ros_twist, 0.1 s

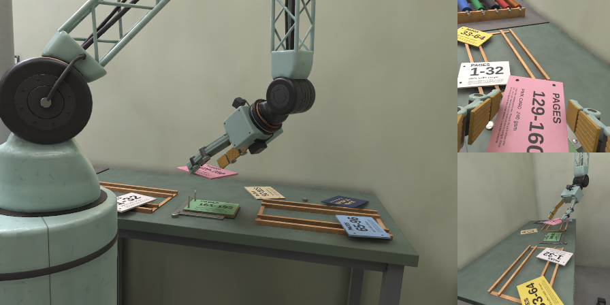R 477 164 152, -12 78 -61, 99 16 0, 104. Base. Camera -96 -714 369, 58 80 -17, 81 -58 5

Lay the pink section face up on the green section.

twist: {linear: {x: 0.000, y: 0.000, z: 0.000}, angular: {x: 0.00, y: 0.00, z: 0.00}}
gripper: {position: 0.094}
cmd_vel: {linear: {x: 0.136, y: -0.148}, angular: {z: 0.43}}
